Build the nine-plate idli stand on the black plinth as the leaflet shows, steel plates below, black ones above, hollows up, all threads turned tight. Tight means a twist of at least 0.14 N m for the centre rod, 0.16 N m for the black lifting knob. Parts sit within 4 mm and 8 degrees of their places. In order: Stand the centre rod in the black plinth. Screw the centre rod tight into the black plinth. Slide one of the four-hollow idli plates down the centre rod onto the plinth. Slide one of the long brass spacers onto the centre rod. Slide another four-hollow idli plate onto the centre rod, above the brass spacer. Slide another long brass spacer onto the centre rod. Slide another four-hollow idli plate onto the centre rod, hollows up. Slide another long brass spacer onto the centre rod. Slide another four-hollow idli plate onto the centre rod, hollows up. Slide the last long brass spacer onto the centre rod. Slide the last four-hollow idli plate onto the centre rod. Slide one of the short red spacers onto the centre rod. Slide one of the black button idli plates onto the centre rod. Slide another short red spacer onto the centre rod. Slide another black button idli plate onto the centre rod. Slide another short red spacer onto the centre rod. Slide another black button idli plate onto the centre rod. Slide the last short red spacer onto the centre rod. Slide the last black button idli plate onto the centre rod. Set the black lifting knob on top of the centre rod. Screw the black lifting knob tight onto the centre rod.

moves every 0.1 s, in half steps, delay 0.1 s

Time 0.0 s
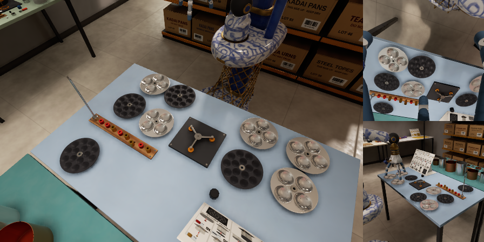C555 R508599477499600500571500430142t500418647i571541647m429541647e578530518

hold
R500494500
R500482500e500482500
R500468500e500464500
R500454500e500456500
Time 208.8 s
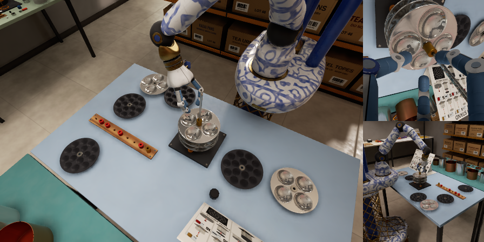C555 R500629364532588466560453435045t500470646i526515647m473516647e545525379

R457458551510514497500t500481500i516509500m484509500e489504507
R465472547514522496500t500482500i516509500m484509500
R470486544514528496500t500482500i517509500m483509500
R472496543515530495500t500482500i517509500m484509500
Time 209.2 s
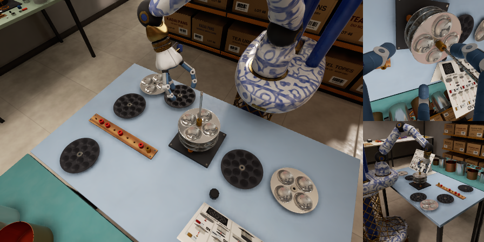C555 R490621376529590469548458423096t500443647i548528647m452528647e542526382

R474504544517530495500t500485500i516509499m484509499
R476508545516530497500t500483500i516509500m484509500
R476510545516532497500t500483498i515509498m484509498
R473512546516532497500t500482494i515509494m485509494
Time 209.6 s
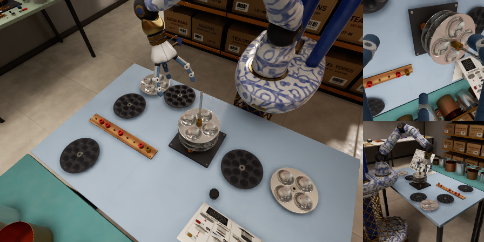C555 R485622384526592472530465412137t500423647i567538647m434538647e540528383

R474516544516532497500t500483491i515509491m485508491e480520491
R477516543515532499500t500485489i516509488m484509488e482520490
R477516543515532499500t500487491i512507491m488507491
R476518545515532499500t500491494
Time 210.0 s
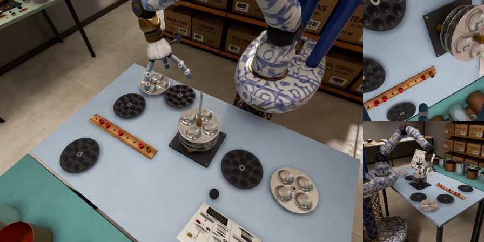C555 R479626395521595477504476403142t500401635i586550636m414550635e534533381

R479520543515532501500t500496497
R479520543513532500500t500500499
R479520543513532500500
R477522543513532500500
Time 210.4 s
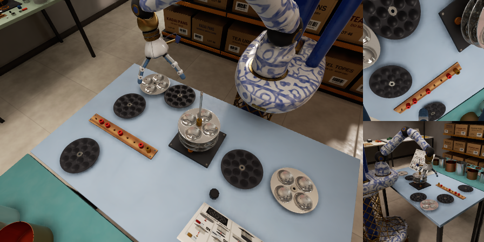C555 R475630404518597481483484403142t500397632i589551633m411551633e531536381

R477522541512532502500e479526495
R479522541512534502500
R479524541512534502500
R479526541511532504500
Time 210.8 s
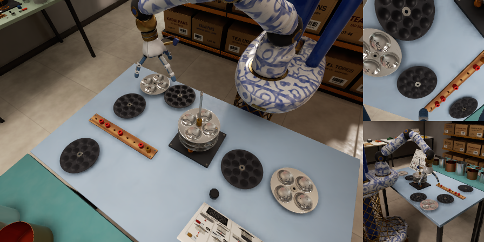C555 R470635413513598486459493409142t500397632i589551633m411551633e526541381

R480526540511532504500
R480526540511534504500
R480528540509534503500
R478528539509534505500
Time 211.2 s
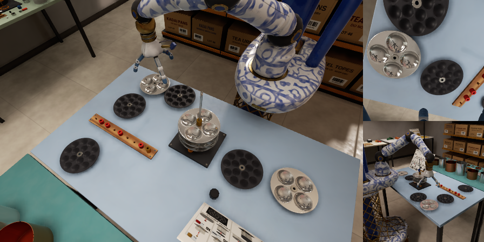C555 R465641421509599491438498421142t500397632i589551633m411551633e521546382

R481530538509534505500e478534501
R481532538509534505500
R481532536509532505500
R483534536509532505500
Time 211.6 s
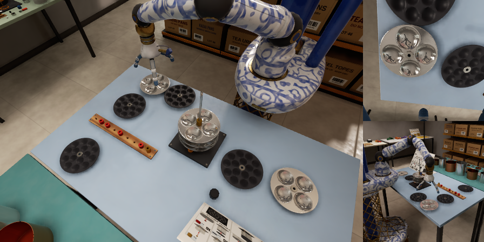C555 R461647430504600496420501439142t500397632i589551633m411551633e516553383

R484536533506528506500
R485538531505522504500
R486540529503514503500
R488544523501506503500
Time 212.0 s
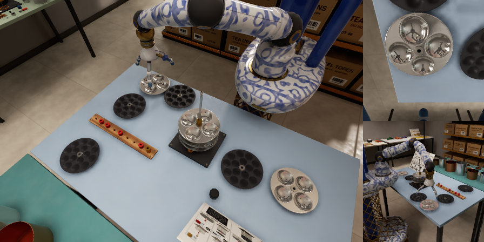C555 R457657438501600500410501456142t500397632i589551633m411551633e511561387

R492546518e483534511
R494542511
R496532505
R499522502
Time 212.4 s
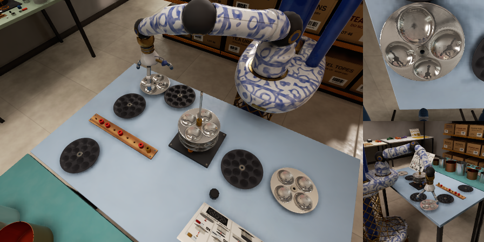C555 R456665440501600500410500457142t500397632i589551633m411551633e508567389

R499510502
R500504500
hold
hold
hold
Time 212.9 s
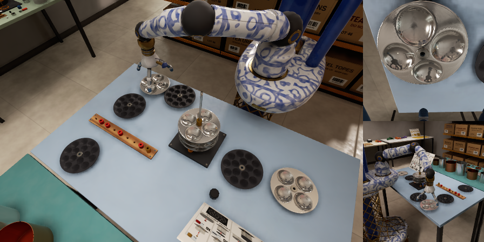C555 R455667440500600500410500457142t500397632i589551633m411551633e508568390

R502500501e503472522
Re504448548
R502498501e506440561
Re507448564
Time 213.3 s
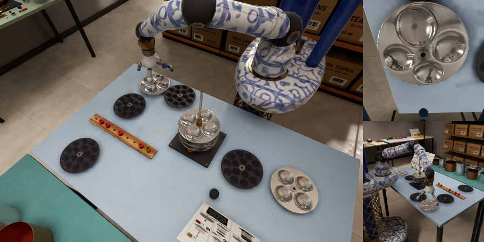C555 R456667441500600500410500457142t500397632i589551633m411551633e508563395

Re509458565
R500500500e509466565
Re509472565
Re509478565
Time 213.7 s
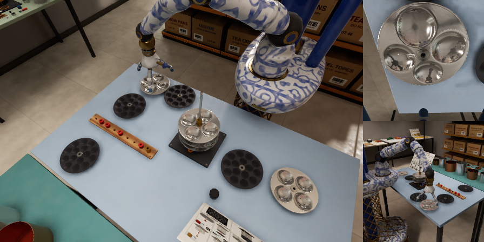C555 R456667441500600500410500457142t500397632i589551633m411551633e511552411

R501500498e511482565
R501498498e509488554
Re505496529
hold
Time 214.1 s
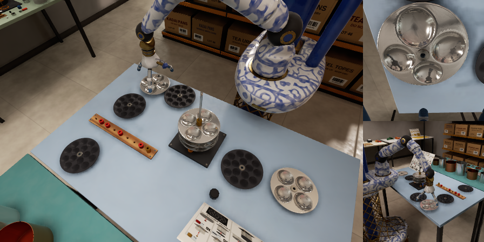C555 R455667440499600500410500457142t500397632i589551633m411551633e512549421

hold
hold
R499506502t500504503i496498502m504498502
R499516504499502502500t500509508i492495507m509495507
R499526504t500511509i490494508m510494508
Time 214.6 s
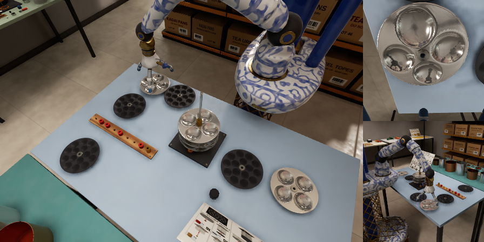C555 R455667441500600500410500457142t500398633i588551634m412551634e512550422

R500534506499502504500t500511508i490494508m510494508
R500538506499502504500t500512508i488493508m511494508
R501536504501502504500t500511506i489494506m510494506
R500526500t500509503i495498503m505497503
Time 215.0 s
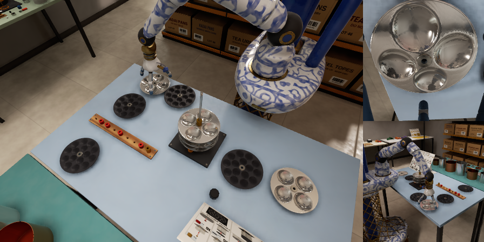C555 R455675442497600499409497459142t500414645i574543644m425543644e510555424

R500516500t500497498i496498502
R500512500500500500500t500499499i494497503m504497502
R500506500t500504501i487492505m510495504
Rt500508503i486492506m512495505
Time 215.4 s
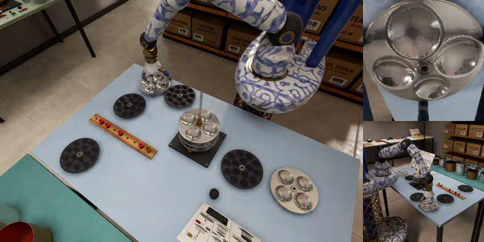C555 R455678442496600499409496459142t500413644i576544644m426542645e510556425

Rt500508503i486491506m513494505
Rt500508503i485491506m514494505
hold
Ri485491506
hold
R500500500500500500500
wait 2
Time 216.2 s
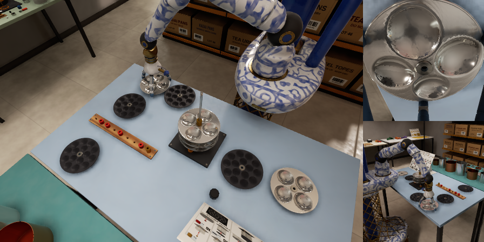C555 R455678442496600499409496459142t500415644i576543644m427542645e510556425

hold
R500500500
hold
Rt501509503m513495504
hold
Rt501508503i486492506m512495504
Rt500504501i493496503m505498502
R500502500t500499500i500501500m500499500
R500504500501500496500t500499499i501500499m499500499
R500504500502500494500t500498499i501501499m499501499
Rt500498499i501501499m499501499
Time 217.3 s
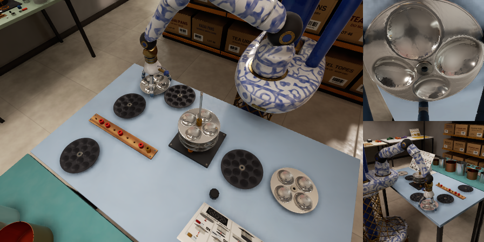C555 R455678442497600499409497459142t500413644i577544643m426543644e509556425

Rt500498499i501501499m498501499
hold
Rt500499499
Rt500502502i499500501
R500500500t500505503i495498503m503498502
Rt500505503
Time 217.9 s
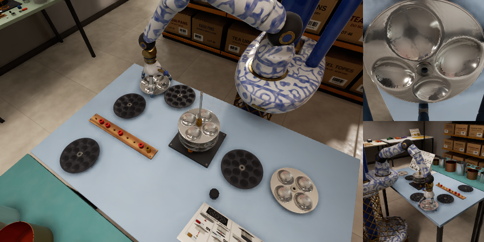C555 R455679442499600499409498459142t500411643i579545642m424544643e509557424

Rt500501501i498499501m501500501
Rt500512504i483490507m515491506
Rt500525506i466480509m533481508
Rt500532507i457475508m541476507
Rt500528506i460477508m537479507
Rt500524506i465480508m532481507
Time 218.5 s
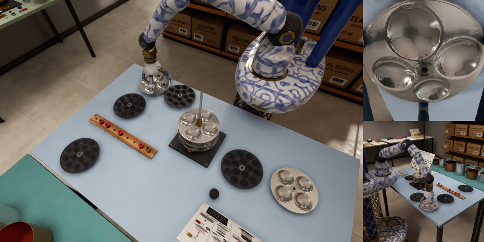C555 R455678442498600499409498459142t500416645i575543644m427542645e509557424

Rt500519505i472484508m525485507
Rt500514504i479487507m518489506
Rt500509503i485491506m512493505
Rt500506502i489494505m508496503
Rt500502501i495497503m503498502
Rt500505501i491495503m508495502
hold
Ri491495503m508496502
hold
Rt500506502
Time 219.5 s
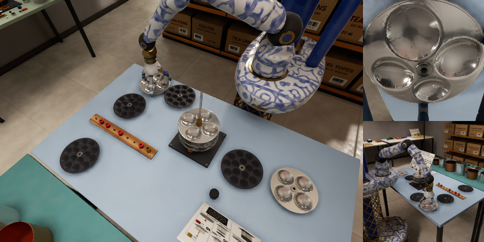C555 R455679442499600499409498459142t500415644i575543643m427542644e509557424

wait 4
R500494500
R500484500
R501464498
R504444495501498498500
R508424488501494498500
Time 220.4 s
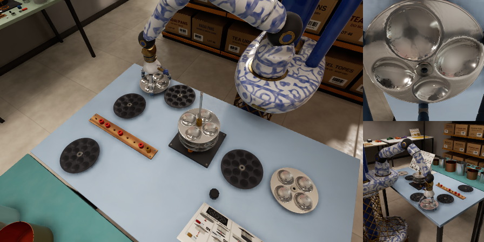C555 R455675442498600499409498459142t500415644i575543643m426542643e510555424

R511410481500488500500
R519402469500478500500
R525402460501470498500
R530406451501464498500
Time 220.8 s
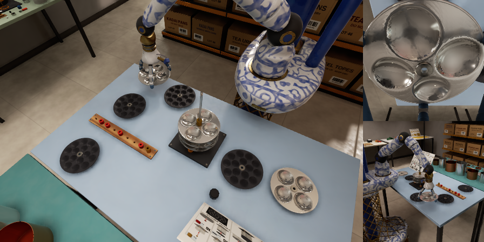C555 R458654436498600500415498448142t500415644i575544643m426542643e521537419

R534410446499462497500
R536414440499462497500
R539418437501462498500
R541422432501460498500
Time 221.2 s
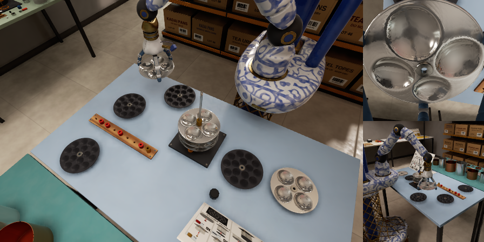C555 R465638426498600500429499429142t500415644i575544643m426542643e530527416

R543424430501460498500
R545428427499460497500
R545432425499460497500
R546434423499460497500
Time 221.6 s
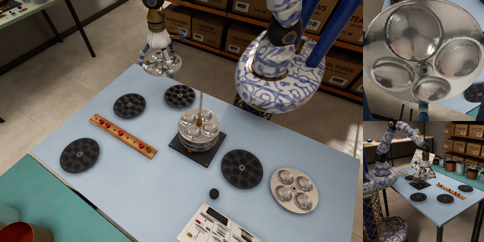C555 R475620410498600500456499410142t500415644i575544643m426542643e548516411

R547436421499460497500
R550442418499460497500
R550446416501460498500
R551450414501460498500
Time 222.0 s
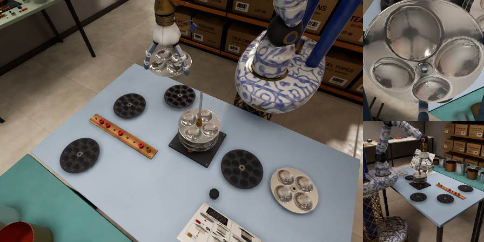C555 R484609395499600500480500402142t500415644i575544643m426542643e557512409

R554456413499462497500
R555464409499462497500
R555472409499466497500
R556484407499474497500
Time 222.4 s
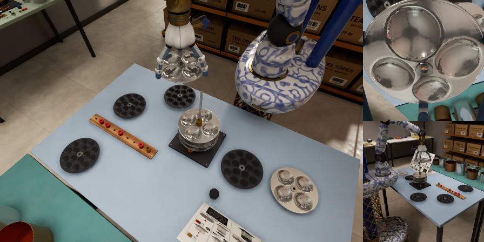C555 R497598374499600500512500401142t500415644i575544643m426542643e567509407

R556496412499482497500
R547512425500490500500
R536524440
R521526463
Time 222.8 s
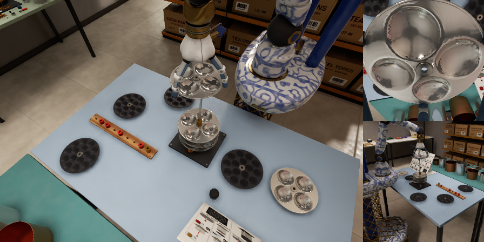C555 R508599357499600501523501403142t500415644i575544643m426542643e568510403

R510520484
R503508497
hold
hold
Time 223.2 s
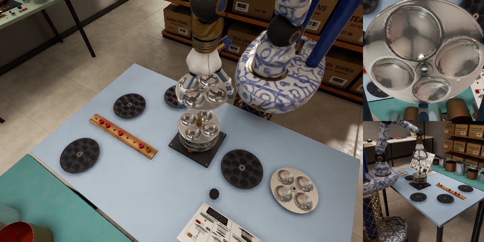C555 R510603353500600500523501403142t500415644i575544643m426542643e567510402

R500500500
hold
R500504500
R500508500
R500510500
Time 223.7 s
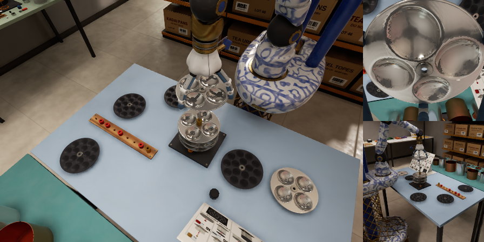C555 R510603353500600500523500403142t500415644i575544643m426542643e567510402

R500510500
R499512502
R499510502
hold
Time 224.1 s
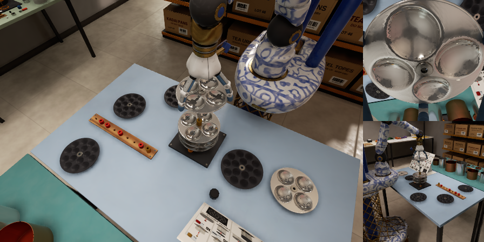C555 R510606353500600500523500403142t500415644i575543643m426542643e566510402

hold
R500514500
R500530500
R500546500
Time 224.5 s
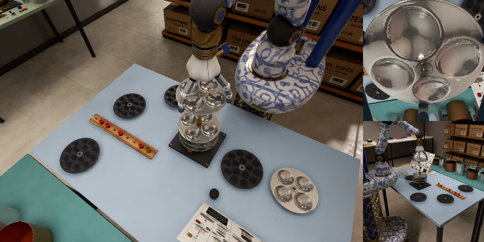C555 R510609353500600500523500403142t500415644i575543643m426542643e565510402

R500554500
R500554500496500499500
R500550500494500498500
R503540499494500500500
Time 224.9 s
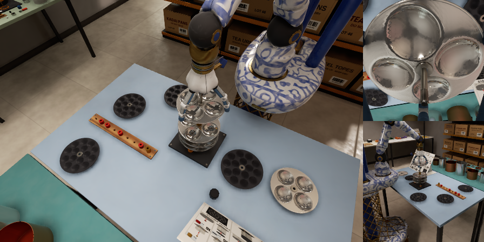C555 R510620353501600499523499403142t500415644i575543643m427542643e560512399

R501530496494500500500
R503516492
R503508491498500499500
hold
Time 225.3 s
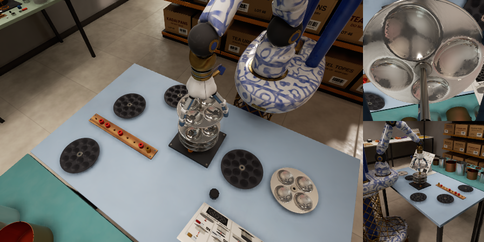C555 R510626352501600496523495403142t500412643i574542643m427541644e557514398

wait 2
Rt500501500i505503497m494504497
Rt500501500i508504496m490506495
Rt500501500i509506494m488507492
Rt500502501i503502498m496502497
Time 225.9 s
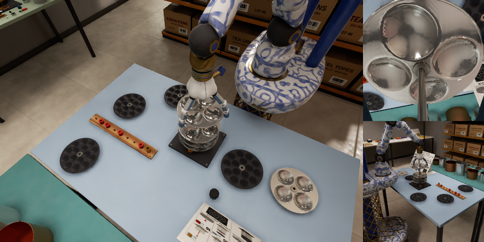C555 R510626352501600495523495403142t500410641i577544642m422544642e557514398

Ri498499501m503498501
Ri496497503m505497504
Ri496498502m504497503
hold
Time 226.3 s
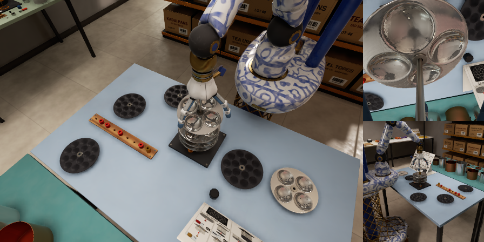C555 R510626352501600495523495403142t500410641i579545640m420545640e557514398

Rm502499501
hold
hold
R499496497494500498500
R499494496490500499500
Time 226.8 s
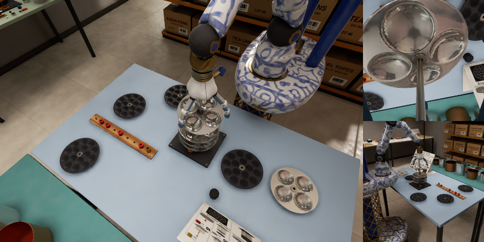C555 R510626352501600495523495403142t500410641i577544642m423544642e557514398

R501488498482500496500
R503484499477500494500
R499482502473500493500
R499482504471500492500
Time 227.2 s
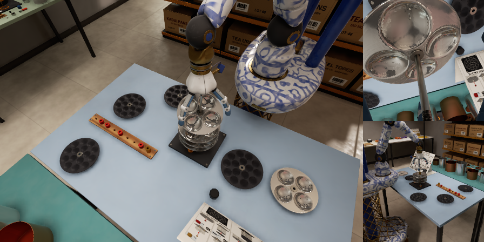C555 R510623351505598481523481405142t500408640i577544642m423544642e558512402

R498482506468500493500
R498482506468500493500
R498484506471500492500
R498486506473500493500
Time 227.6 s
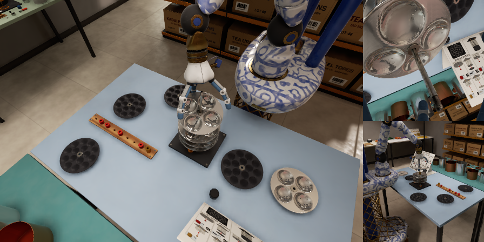C555 R510619352509591461521460411142t500408640i577544642m423544642e560511408

R499492504475500493500
R499500502477500494500
R500504500482500496500
R500504500489500496500
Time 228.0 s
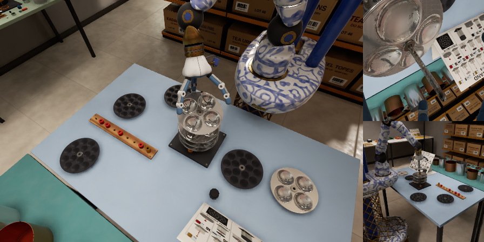C555 R509617353513582445519443420142t500408640i577544642m423544642e557512412

hold
R501500498498500499500
hold
hold
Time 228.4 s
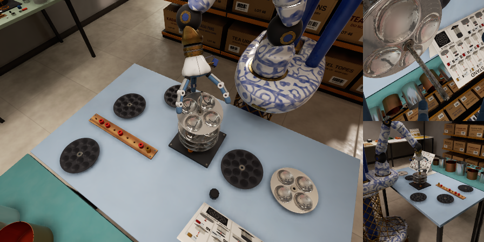C555 R509617353513581443519441421142t500409640i577544642m423544642e556512412

R502504501
R501506503
R501514504
R501522504
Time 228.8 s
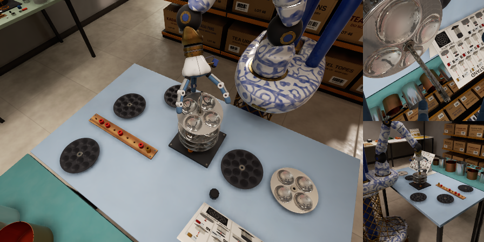C555 R509618354513581443519441421142t500410641i577544642m423544642e556512412

R499534504
R499542502
R499540502
R499534502
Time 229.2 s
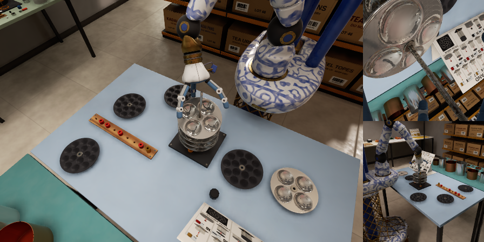C555 R509627354514581443519441422142t500411642i577544642m423544642e549515413

R499530504
R501528504
R499520510
R497514514
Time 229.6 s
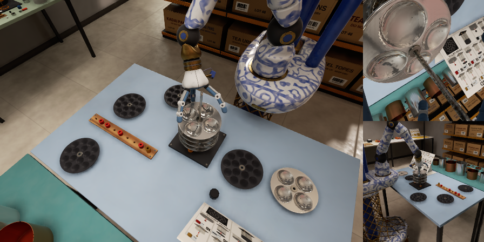C555 R509632355514581443519441422142t500412642i577544642m423544642e545517414

R497506516
R497502514i500500501m500500501
Rm500501501
hold
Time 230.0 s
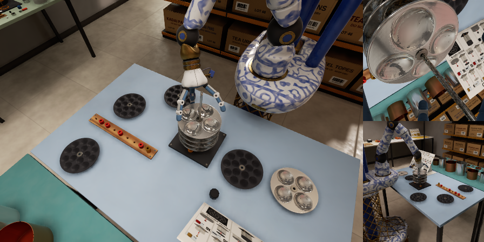C555 R508634358514581443519441421142t500412642i577544642m422544642e544518415

Ri500501501
hold
R499500502t500500501i499500501m503498502
R497498508t500506505i493496504m508496504
R494494517t500510505i489493504m511494504
R489482530504500501500t500511503i488493503m510494502
